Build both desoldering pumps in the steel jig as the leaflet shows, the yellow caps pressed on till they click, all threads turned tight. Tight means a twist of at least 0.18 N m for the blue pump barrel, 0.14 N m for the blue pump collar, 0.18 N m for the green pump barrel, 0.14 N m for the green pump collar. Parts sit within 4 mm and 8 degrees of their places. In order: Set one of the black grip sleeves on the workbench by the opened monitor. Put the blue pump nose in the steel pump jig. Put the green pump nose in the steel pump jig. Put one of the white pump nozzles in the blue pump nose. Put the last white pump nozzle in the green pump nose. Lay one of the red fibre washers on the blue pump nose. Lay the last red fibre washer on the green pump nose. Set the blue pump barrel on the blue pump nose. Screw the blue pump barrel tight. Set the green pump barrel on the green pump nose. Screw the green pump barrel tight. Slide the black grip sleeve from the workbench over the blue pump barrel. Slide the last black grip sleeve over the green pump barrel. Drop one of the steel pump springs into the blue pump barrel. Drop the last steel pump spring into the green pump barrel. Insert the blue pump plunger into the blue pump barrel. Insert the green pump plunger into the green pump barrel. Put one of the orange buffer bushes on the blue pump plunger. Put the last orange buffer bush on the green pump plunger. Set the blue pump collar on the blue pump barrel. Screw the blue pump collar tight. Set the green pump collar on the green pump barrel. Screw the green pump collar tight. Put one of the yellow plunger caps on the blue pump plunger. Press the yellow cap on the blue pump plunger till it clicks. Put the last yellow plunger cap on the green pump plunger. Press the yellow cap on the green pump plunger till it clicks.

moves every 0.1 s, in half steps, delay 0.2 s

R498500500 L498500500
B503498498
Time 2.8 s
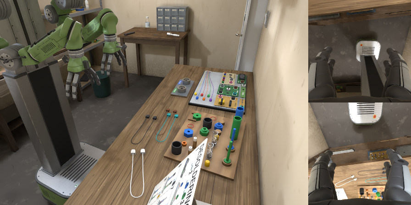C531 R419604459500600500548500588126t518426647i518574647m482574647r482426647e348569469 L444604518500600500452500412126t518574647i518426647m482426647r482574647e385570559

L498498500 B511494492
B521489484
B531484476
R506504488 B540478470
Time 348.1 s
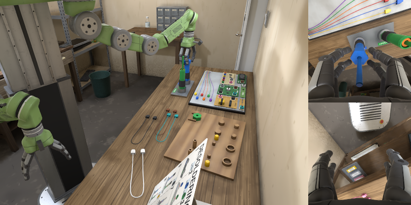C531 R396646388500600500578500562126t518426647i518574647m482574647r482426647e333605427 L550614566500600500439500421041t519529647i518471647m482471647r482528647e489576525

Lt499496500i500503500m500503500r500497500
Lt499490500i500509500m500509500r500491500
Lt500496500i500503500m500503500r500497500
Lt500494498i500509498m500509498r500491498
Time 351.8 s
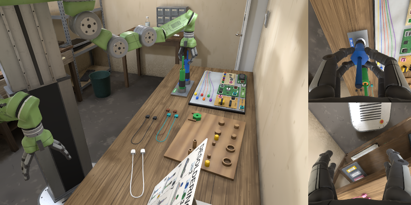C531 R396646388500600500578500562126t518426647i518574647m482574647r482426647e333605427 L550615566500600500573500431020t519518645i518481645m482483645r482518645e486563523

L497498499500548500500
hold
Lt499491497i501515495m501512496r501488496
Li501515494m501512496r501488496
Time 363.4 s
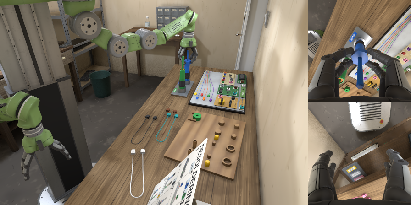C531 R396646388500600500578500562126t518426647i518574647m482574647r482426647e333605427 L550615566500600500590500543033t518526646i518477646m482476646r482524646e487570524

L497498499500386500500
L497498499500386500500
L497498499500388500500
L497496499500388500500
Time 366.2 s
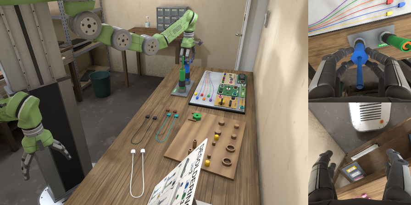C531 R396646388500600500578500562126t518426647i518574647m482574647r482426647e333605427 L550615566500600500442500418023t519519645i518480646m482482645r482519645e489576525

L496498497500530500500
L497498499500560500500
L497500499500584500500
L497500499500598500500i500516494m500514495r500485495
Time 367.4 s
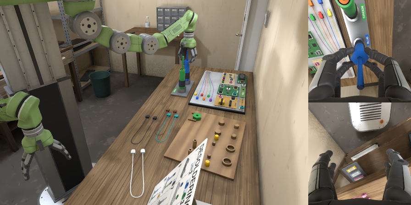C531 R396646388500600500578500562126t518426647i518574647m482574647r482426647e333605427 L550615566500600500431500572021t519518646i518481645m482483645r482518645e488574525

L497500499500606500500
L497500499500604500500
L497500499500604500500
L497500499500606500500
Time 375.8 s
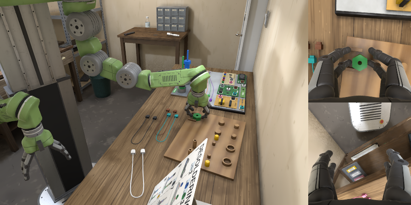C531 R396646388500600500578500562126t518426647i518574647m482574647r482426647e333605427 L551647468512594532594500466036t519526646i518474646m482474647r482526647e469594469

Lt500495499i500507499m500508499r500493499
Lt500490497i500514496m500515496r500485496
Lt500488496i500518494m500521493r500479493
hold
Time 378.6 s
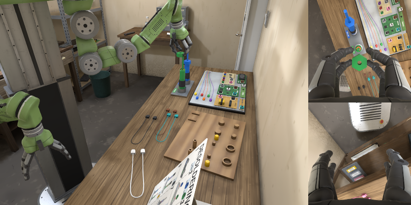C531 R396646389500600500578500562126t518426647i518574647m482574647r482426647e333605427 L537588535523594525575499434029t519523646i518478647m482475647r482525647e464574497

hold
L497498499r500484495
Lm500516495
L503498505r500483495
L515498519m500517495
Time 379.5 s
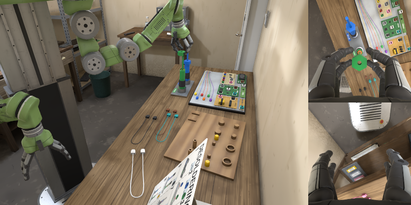C531 R396646388500600500578500562126t518426647i518574647m482574647r482426647e333605427 L540589540523594525575500434029t519523646i518478647m482475647r482525647e468574500

L497512499m500519494
Lr500481494
Lm500520494r500480494
hold
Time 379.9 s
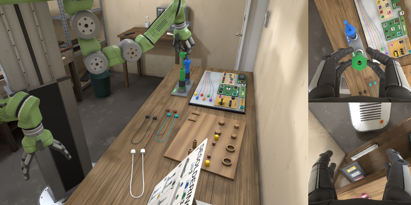C531 R396646388500600500578500562126t518426647i518574647m482574647r482426647e333605427 L542592541523594526575500434029t519523646i518478647m482475647r482525647e468576500

Lm500521494r500480493
L497500499
L497506499m500521493r500479493
L497512499m500522493
L497518499r500478492
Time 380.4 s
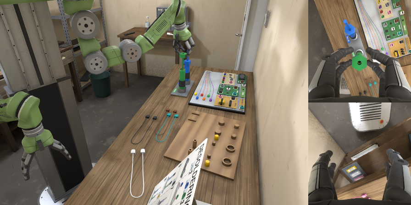C531 R396646388500600500578500562126t518426647i518574647m482574647r482426647e333605427 L542593541523594526575500434029t519523646i518478647m482475647r482525647e468576500

L497528499m500522492
L498542501m500523492
L497552499
L497554499r500477492
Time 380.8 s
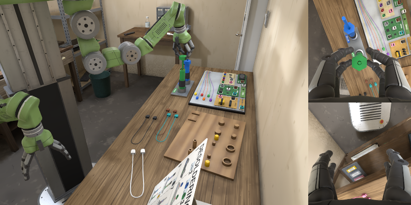C531 R396646388500600500578500562126t518426647i518574647m482574647r482426647e333605427 L542599541523594525575500434029t519523646i518478647m482475647r482524647e467581500

L497548499m500524491
L497532499r500477491
L497518499
L497512499m500525491r500476491
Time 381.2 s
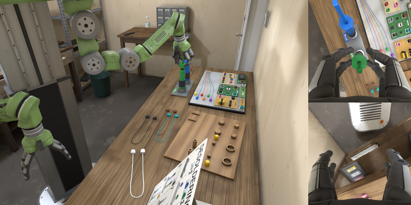C531 R396646388500600500578500562126t518426647i518574647m482574647r482426647e333605427 L542609541523594526575500434029t519523646i518478647m482475647r482524647e465587499

L498506501
Lm500525490
L497500499m500526490r500475490
hold
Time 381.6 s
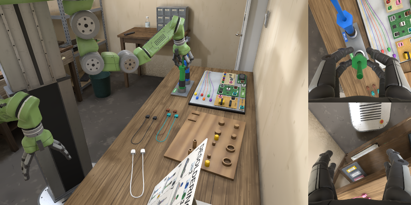C531 R396646388500600500578500562126t518426647i518574647m482574647r482426647e333605427 L542612541523594526575500434029t519523646i518478647m482475647r482524647e465589499

hold
Lm500527489r500474490
Lt500502500i500498500m500525490r500476490
Lt500508500i500492500m500519491r500482492
Lt500513500i500487500m500512493r500489493
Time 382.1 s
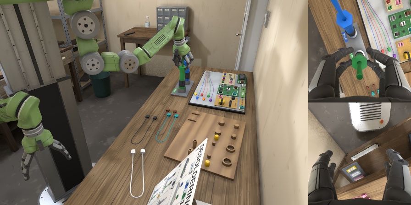C531 R396646388500600500578500562126t518426647i518574647m482574647r482426647e333605427 L542612541523594526575500434029t519523646i518477647m482476647r482525647e464589499

Lt500512500i500487500m500508494r500492494
Lm500506496r500494496
Lm500504498r500496498
Lm500502499r500498499
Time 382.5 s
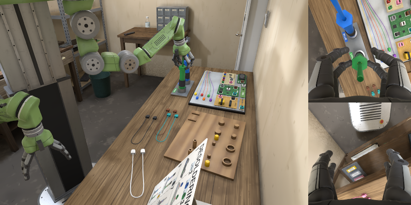C531 R396646388500600500578500562126t518426647i518574647m482574647r482426647e333605427 L542612541523594526575500434056t519536647i518464647m482475644r482526644e464589499

Lm500499500r500499500
Lm500498501r500501501
Lm500496501r500503501
Lm500494502r500505502
Lm500492502r500508502
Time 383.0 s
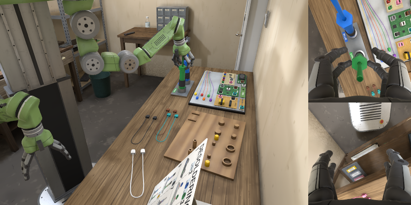C531 R396646388500600500578500562126t518426647i518574647m482574647r482426647e333605427 L542612541523594526575500434058t519537647i518463647m482473644r482527644e464589499

Lm500493502r500508502
Lm500495501
hold
hold
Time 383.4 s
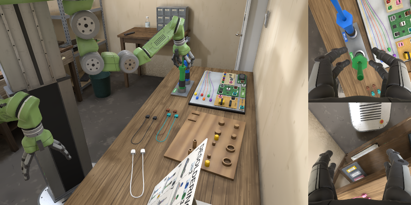C531 R396646388500600500578500562126t518426647i518574647m482574647r482426647e333605427 L542612541523594526575500434058t519537647i518463647m482464647r482536647e464589499

Lm500499500
hold
hold
L496498497
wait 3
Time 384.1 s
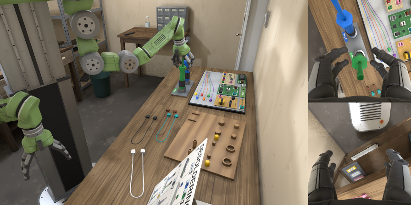C531 R396646388500600500578500562126t518426647i518574647m482574647r482426647e333605427 L541612541523594526575500434058t519537647i518463647m482463647r482537647e464589499

L495500496490500510500t500496500i500504500m500504500r500496500
L493504492478498522500t500497500r500495500
L492506493465488528500t500492499i500511498m500511498r500488498
L491508491461474529500t500499500i500501500m500501500r500499500
L492504493473444517500t500494499i500508499m500508499r500492499
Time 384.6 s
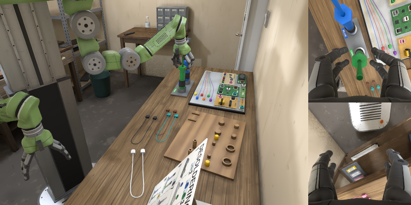C531 R396646388500600500578500562126t518426647i518574647m482574647r482426647e333605427 L540613540513598515576500435052t519534647i518466647m482466647r482533647e470581503

L494500497490414506500t500501501i500498501m500497501r500504501
L495496496497400499500r500503500
L496496497499398498500
L497498499500396500500t500501500i500498500
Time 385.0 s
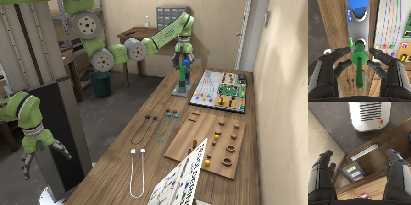C531 R396646389500600500578500562126t518426647i518574647m482574647r482426647e333605427 L539614538500600500598501478044t519531646i518471646m482471646r482529646e474577506

L498500501500396500500
L500500500500398500500
L497500499500398500500
L497498499500396500500
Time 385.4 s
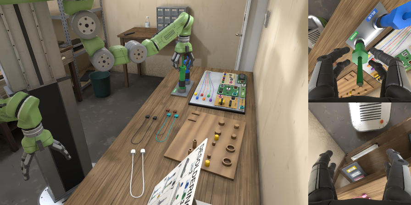C531 R396646388500600500578500562126t518426647i518574647m482574647r482426647e333605427 L539614538500600500585500553048t519532647i518468646m482468647r482532646e475579506

L497496499500396500500
L497496499500398500500
L497498499500398500500
L497500499500396500500
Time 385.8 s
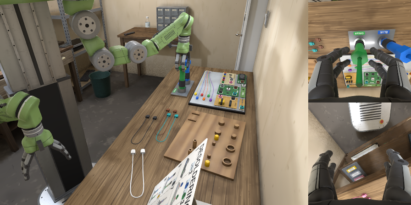C531 R396646388500600500578500562126t518426647i518574647m482574647r482426647e333605427 L539614538500600500524500597048t519532647i518468646m482468647r482532646e475579506

L499500498500396500500
L499498498500396500500
L498498501500398500500
L498498501499402498500
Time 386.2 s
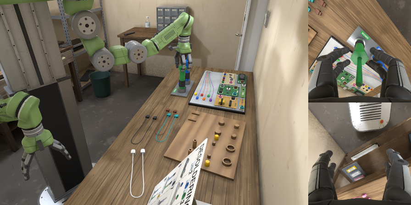C531 R396646388500600500578500562126t518426647i518574647m482574647r482426647e333605427 L539614538500600500450500586048t519532647i518468646m482468647r482532646e475579506

L497498499499410498500
L497498499500430500500
L497498499500454500500
L497498499500476500500
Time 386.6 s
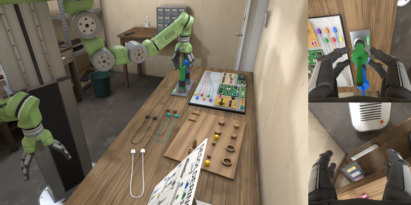C531 R396646388500600500578500562126t518426647i518574647m482574647r482426647e333605427 L539614538500600500406500534048t519532647i518468646m482468647r482532646e475579506

hold
hold
Lt500497500i500503500m500503500r500498500
Lt500491500i500508500m500509500r500492500
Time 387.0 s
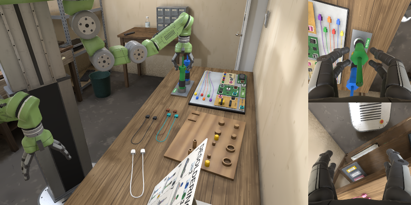C531 R396646388500600500578500562126t518426647i518574647m482574647r482426647e333605427 L539614538500600500402500519048t519532647i518468646m482468647r482532646e475579506

Lt500488500i500512500m500512500r500488500
Lt500488500i500512500m500512500r500488500
Lt500494500i500505500m500505500r500494500
Lt500496500i500505500m500505500r500495500
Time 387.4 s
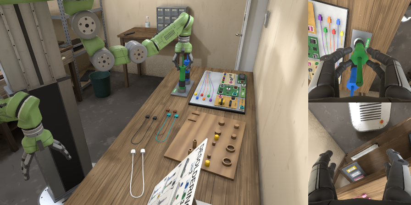C531 R396646388500600500578500562126t518426647i518574647m482574647r482426647e333605427 L539614538500600500402500519024t519519647i518479647m482479647r482521647e475579506

Lt500496498i500505498m500506498r500496498
Lt500490496i500514495m500514495r500487495
Lt500484493i500522491m500522490r500480491
Lt500486494i500519492m500519492r500482493
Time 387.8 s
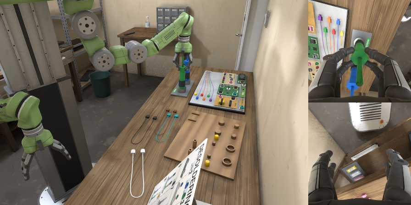C531 R396646388500600500578500562126t518426647i518574647m482574647r482426647e333605427 L539614538500600500402500519021t519518646i518481646m482481646r482519646e475579506

L497496499500506500500t500489496i500515494m500515494r500486495
Re500502500 L497498499500530500500e495486498
L497500499500560500500
L497500499500584500500i500515495
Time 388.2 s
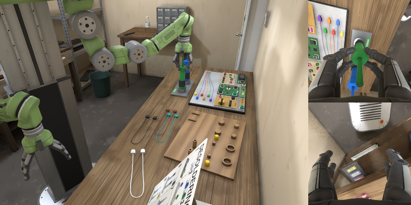C531 R396646388500600500578500562126t518426647i518574647m482574647r482426647e333605427 L539614538500600500406500534020t519517646i518482646m482482646r482518645e474578506

L497498499500598500500i500516494m500516494r500485495
L497498499500604500500t499487495i500518493m500518493r500483494
L498500501499604498500t499485494i500520492m500520492r500480493
L498498501499604498500i500521491m500521491r500479492
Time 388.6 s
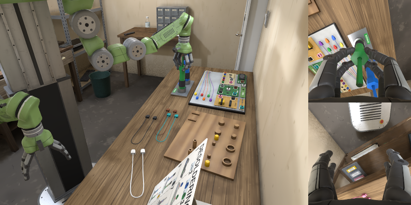C531 R396646388500600500578500562126t518426647i518574647m482574647r482426647e333605427 L539614538500600500445500583020t519517646i518482646m482482646r482518646e473574506

L497498499500604500500r500480492
L497498499502604499500
L499498498502606499500
L497498499500606500500
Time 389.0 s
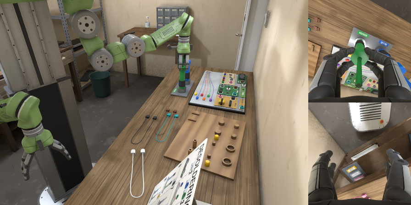C531 R396646388500600500578500562126t518426647i518574647m482574647r482426647e333605427 L539614538500600500528500596019t519517646i518482646m482482646r482518646e472570505

L497498499500604500500
L497498499500604500500e500500500
L497498499500606500500
L497498499500606500500e500500500
